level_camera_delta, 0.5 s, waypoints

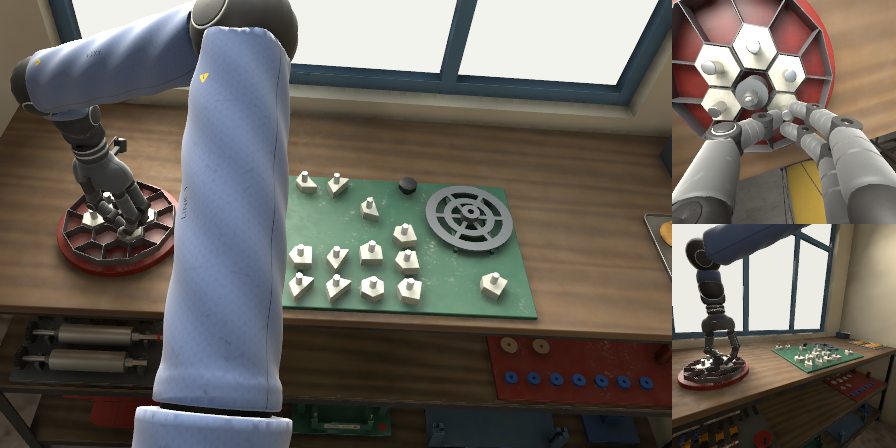R -357 915 794, 13 99 -5, 94 -14 -32, 0, tips 0 -12 176, 15 15 179, -15 6 176. Base. Camera 986, 6 74 67, 100 -7 0

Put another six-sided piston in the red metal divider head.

R500503500500500500499t500500500i500500500m500501500 B500500500
